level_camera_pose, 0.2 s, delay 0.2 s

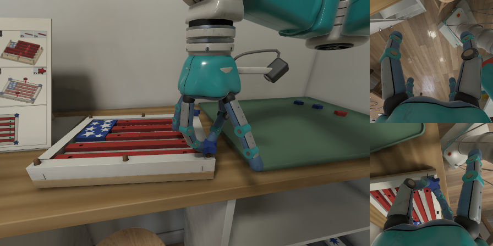R 33 133 228, 1 100 -1, -76 0 -65, 13, tips 0 -13 123, 83 0 119, 0 13 123, -75 0 122. L -353 -1 -44, 0 100 0, 79 0 62, 126, tips 0 73 123, 73 0 123, 0 -73 123, -73 0 123. Base. Head -38 24. Camera 201, 0 41 91, 100 0 0
R508533307501600499424500435013t500500500i500500500m500500500r500500500 L412500239500600500579500562126t500500500i500500500m500500500r500500500 B500500500 E500500

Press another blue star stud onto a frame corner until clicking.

R509534307501600501424501435000t500521485i501500499m500471477r496500499
